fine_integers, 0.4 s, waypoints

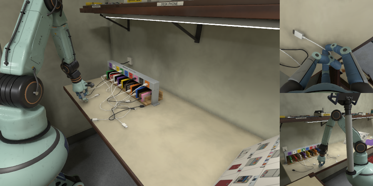R 288 272 16, 24 5 -97, -96 -16 -24, 13, tips 0 29 103, 7 0 143, -7 0 143. Base. Camera 7 -655 536, 55 70 -46, 79 -62 1
28764,27172,1555,-22399,19008,-2147,1300,0,2884,10260,738,30,14289,-727,27,14296,0,0,0

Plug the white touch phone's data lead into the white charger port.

28770,27174,1561,-22404,19002,-2148,2598,0,2958,10252,1438,830,14689,-1527,827,14696,-4,14,0
